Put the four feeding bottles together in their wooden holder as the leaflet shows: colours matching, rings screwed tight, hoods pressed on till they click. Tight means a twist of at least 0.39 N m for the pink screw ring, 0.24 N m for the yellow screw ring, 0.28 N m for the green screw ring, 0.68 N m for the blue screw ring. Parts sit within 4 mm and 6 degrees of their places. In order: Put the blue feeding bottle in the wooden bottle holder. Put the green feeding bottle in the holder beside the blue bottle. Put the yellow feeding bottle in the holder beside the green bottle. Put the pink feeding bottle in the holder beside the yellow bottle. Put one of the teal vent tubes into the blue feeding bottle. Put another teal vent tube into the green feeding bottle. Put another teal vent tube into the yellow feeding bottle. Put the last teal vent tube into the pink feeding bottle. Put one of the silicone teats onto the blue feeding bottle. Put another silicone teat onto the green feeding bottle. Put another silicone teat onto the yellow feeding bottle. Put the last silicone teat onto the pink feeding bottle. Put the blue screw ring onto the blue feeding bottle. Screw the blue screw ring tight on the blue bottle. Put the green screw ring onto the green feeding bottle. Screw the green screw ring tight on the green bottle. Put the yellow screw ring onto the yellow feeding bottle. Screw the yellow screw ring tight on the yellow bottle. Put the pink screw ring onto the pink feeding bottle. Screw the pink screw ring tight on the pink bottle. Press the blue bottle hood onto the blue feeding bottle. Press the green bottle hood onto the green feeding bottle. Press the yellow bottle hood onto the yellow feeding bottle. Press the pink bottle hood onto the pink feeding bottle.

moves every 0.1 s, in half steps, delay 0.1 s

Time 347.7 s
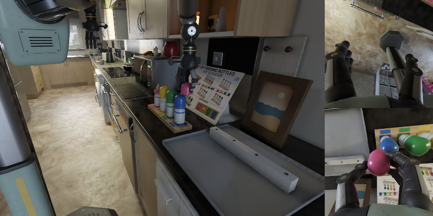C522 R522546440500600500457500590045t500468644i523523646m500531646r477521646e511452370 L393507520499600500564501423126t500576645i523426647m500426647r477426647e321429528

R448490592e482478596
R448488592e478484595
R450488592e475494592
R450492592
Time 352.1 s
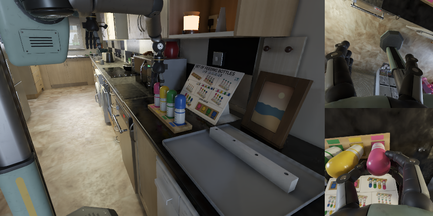C522 R489563502498600501457498590048t500466645i523523647m500532646r477521646e485465431 L393507520500600500564500423126t500576645i523426647m500426647r477426647e321429528

R500514494
R501518496
R501518496
R500518494t500528491m500486497r500487496
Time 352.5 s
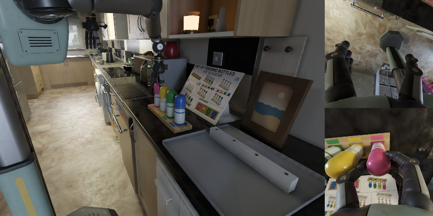C522 R489563502498600501457498590048t500466645i523523647m500532646r477521646e485465431 L393507520500600500564500423126t500576645i523426647m500426647r477426647e321429528

hold
hold
hold
R500508494t500514497i500492498m500493499r500493498
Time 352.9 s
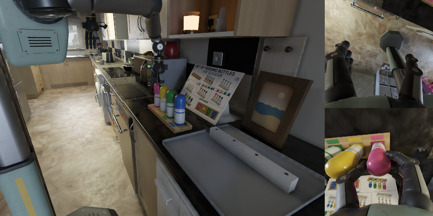C522 R489563502498600501457498590048t500466644i523523647m500532646r477522646e485466431 L393507520500600500564501423126t500576645i523426647m500426647r477426647e321429528

R500500494t500500501i500499500m500499500r500499500
R501500496t500499500i500501500m500501500r500501500
hold
R498500494t500500499i500501500m500501500r500501500
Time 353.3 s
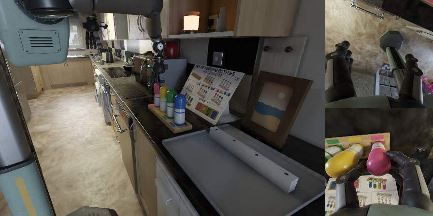C522 R489563502498600501457498590052t500464645i523524647m500534646r477523646e485465431 L393507520499600500564500423126t500576645i523426647m500426647r477426647e321429528

R498494494t500499500i500501500m500501500r500501500
R500476494t500495500i500505500m500505500r500505500
R501452496t500491500i500513499m500508500r500515500
R497426497t500490500i500519499m500508500r500519500e500456494
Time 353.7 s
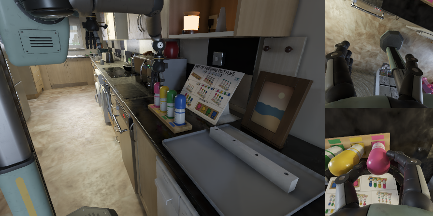C522 R489558502498600501457498590060t500460644i523529647m500538646r477528646e486462430 L393507520499600500564500423126t500576645i523426647m500426647r477426647e321429528

R489412493t500495500i500512499m500504500r500513500e499444490
R477408486501500502500t500499500i500505500m500501500r500505500e498434486
R464416480t500502500m500498500e496434482
R452434474t500503500e500448481
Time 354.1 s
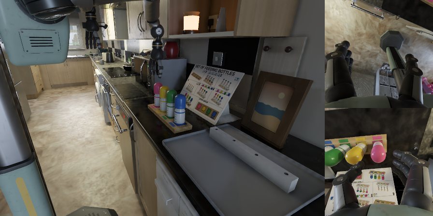C522 R485539500498600502457498590068t500456644i523541646m500542646r477541646e486448426 L393507520499600500564500423126t500576645i523426647m500426647r477426647e321429528

R444458470e501462483
R451474472e496466489
R462486479e496478493
R479494488
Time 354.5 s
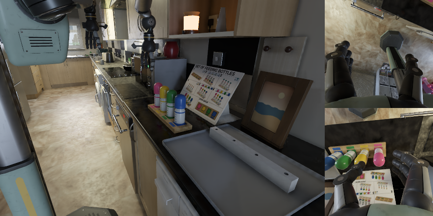C522 R474533494498600501457498590065t500458644i523540646m500540646r477540646e487440422 L393507520499600500564500423126t500576645i523426647m500426647r477426647e321429528

hold
hold
hold
hold
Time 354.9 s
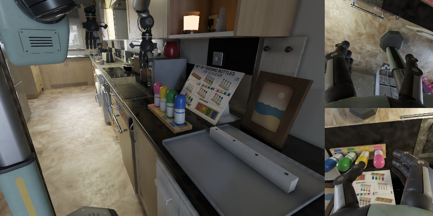C522 R473533494498600501457498590065t500458644i523540646m500540646r477540646e487440422 L393507520499600500564500423126t500576645i523426647m500426647r477426647e321429528

hold
hold
R499498496
hold
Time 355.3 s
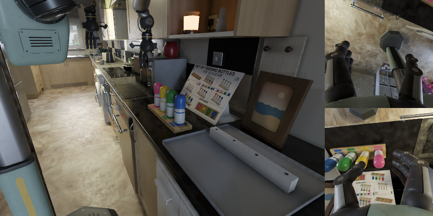C522 R473533494498600501457498590065t500458644i523540646m500540646r477540646e487440422 L393507520499600500564501423126t500576645i523426647m500426647r477426647e321429528

hold
hold
hold
hold
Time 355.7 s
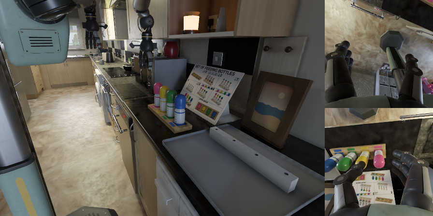C522 R473533494498600501457498590065t500458644i523540646m500540646r477540646e487440422 L393507520499600500564500423126t500576645i523426647m500426647r477426647e321429528

done
